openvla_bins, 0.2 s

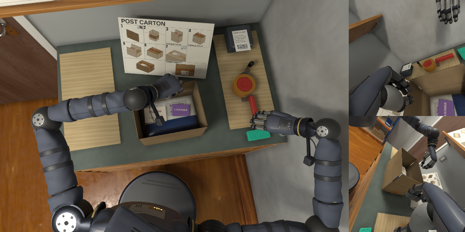R 338 45 938, -5 8 100, -97 -25 -3, 78, tips 15 1 125, 21 93 125, 4 93 125, -13 94 122, -28 95 107. L 7 -91 979, 21 7 98, -79 60 12, 5, tips 15 -37 124, 21 -56 126, 4 -57 125, -12 -58 122, -28 -59 109. Base. Camera 2034, 0 -23 -97

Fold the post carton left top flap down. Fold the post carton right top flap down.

128 128 128 128 128 128 207 128 128 128 128 128 128 128 128 128 128 128 128 128 128 128 128 128 128 128 128 128 14 128 128 128 128 128 128 128 128 128 128 128 128 128 128 128 117 128 146
